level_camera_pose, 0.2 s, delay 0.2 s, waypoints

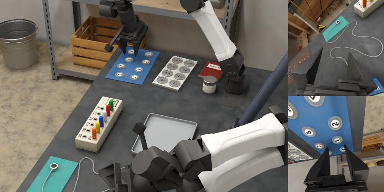R -43 959 1540, 18 94 28, -90 4 44, 45. L -70 887 851, -75 59 30, 65 61 45, 75. Camera 1816, 1 60 80, 100 -1 0
R489740635518594528410504544045 L482722463425559530565561545075

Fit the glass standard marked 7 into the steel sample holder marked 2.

R488745635515594530411500546045
